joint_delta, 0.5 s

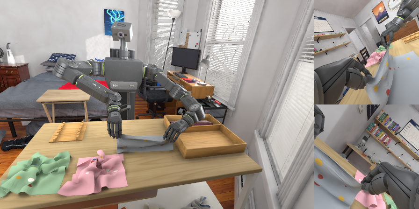R joints 101 24 -121 99 24 -59 111, 637 -53 82, 43 7 -90, 90 0 43, 0, tips 11 36 104, 18 42 105, 3 39 106, -11 39 102, -24 40 92. L joints 68 30 -55 43 120 -65 -60, 674 171 75, 2 -48 -88, -52 75 -41, 0, tips 15 -44 101, 19 -51 107, 3 -38 103, -11 -38 102, -23 -40 92. Torso joints 628. Base. Camera 1273 -71 499, -89 26 -37, 25 96 8

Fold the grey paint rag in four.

R442511465609340365609500t508538474i497476487m502487492r500500500l500500500 L411611488719511587557500t504472479i496530485m502506496r500500500l500500500 T499 B500500500
